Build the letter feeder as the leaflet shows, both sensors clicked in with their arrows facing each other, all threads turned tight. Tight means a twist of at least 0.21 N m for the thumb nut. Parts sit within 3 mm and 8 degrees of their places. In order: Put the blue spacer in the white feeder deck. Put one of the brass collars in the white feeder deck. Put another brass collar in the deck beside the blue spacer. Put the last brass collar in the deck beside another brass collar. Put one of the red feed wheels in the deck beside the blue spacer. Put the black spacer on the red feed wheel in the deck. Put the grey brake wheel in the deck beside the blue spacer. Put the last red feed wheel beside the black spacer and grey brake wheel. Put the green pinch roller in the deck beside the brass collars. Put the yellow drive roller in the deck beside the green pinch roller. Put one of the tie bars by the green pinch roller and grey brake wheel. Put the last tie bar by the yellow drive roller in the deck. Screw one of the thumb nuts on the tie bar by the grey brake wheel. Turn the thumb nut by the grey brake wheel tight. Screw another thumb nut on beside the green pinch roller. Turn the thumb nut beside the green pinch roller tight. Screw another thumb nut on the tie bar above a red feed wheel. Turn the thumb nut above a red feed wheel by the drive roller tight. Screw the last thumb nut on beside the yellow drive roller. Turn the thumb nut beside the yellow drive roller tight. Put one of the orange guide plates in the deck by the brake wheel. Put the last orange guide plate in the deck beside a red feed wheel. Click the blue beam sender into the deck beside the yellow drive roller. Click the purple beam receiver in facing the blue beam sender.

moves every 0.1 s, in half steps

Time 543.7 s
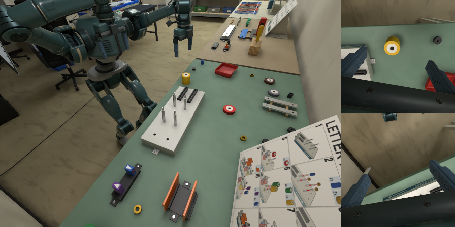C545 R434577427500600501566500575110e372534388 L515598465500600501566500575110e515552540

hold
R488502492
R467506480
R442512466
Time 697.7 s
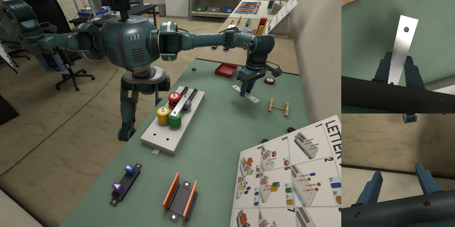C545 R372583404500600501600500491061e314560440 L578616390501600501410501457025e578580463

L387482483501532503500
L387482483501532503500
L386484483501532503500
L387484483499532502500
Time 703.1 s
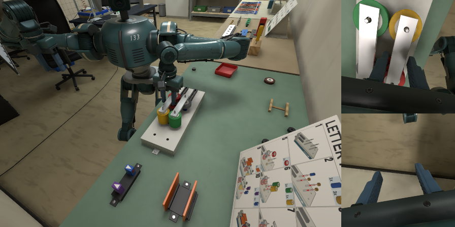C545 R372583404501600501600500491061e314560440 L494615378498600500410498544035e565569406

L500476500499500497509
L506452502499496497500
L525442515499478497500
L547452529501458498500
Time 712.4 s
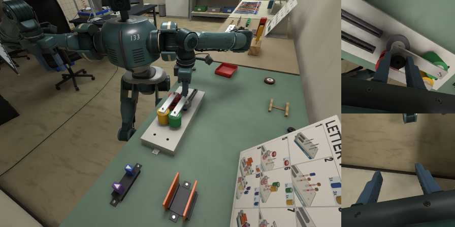C545 R372583404500600501600500491061e314560440 L513607385501600501481501402027e574569424

L502510501
L500506500
L500506500
L500506500
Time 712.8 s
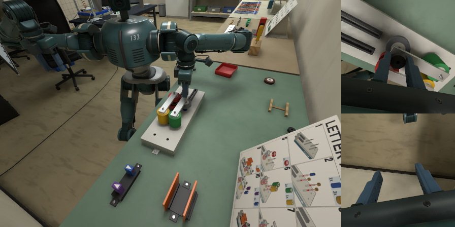C545 R372583404501600501600500491061e314560440 L513609385501600501481501402027e574570424

L500506500
hold
L500502500
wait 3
L500504500
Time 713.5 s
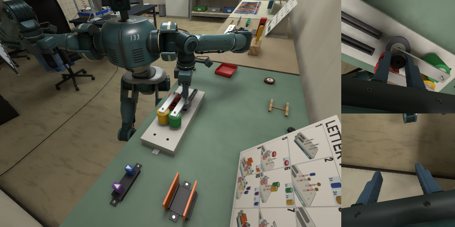C545 R372583404501600501600500491061e314560440 L513610385501600501481501402027e574570424

L500506500501500498500
L500506500
L498504499500508500500
L498504499502546501500
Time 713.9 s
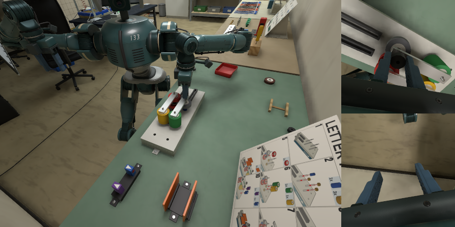C545 R372583404501600500600500491061e314560440 L513610385501600501479501402027e574570424

L498504499503588499500
L498504499503610499500
L498504499502616501500
L498504499502616501500
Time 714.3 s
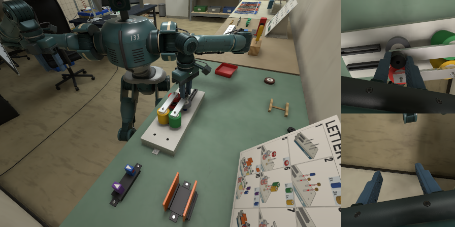C545 R372583404500600501600500491061e315560440 L513610385501600500427501431027e574571424

L498504499503616499500e502496501
L500504500503616499500
L500504500503616499500
L500504500503616499500
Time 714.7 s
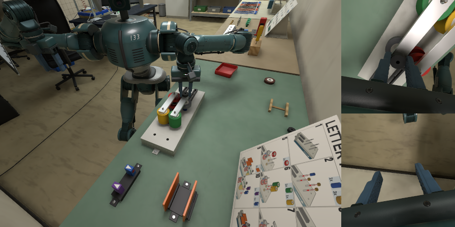C545 R372583404501600500600500491061e314560440 L512610385501600500402501517027e574570424

L500504500500616500500
L500504500500616500500
L500504500501616498500
L500504500502616501500
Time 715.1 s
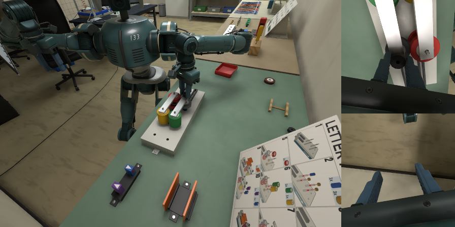C545 R372583404501600501600500491061e314560440 L512610385501600500447500585027e574571424

L502504501502616501500e501498504
L502504501500616500500
L502504501501616498500
L502504501503616499500
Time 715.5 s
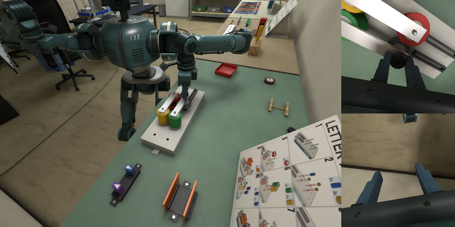C545 R372583404501600501600499491061e314560440 L512610385500600500527500596027e574571424

L503504499503614499500
L503504499503616499500
L503504499503612499500e500496500
L503504499501586498500
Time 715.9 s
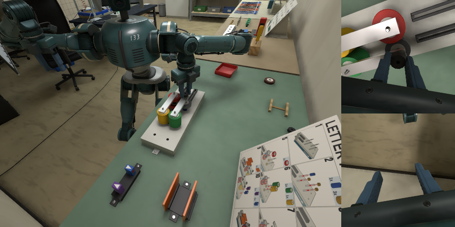C545 R372583404501600500600499491061e314560440 L512611385500600501588499547027e574571424

L501504498500558500500
L501504498500542500500
L501504498501538498500
L501504498501538498500
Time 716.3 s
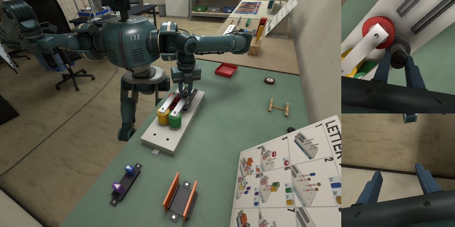C545 R372583404501600500600500491061e314560440 L512611385500600501599500513027e574571424

L501504498500544500500
L501504498500570500500
L501504498501592498500
L501504498501580498500
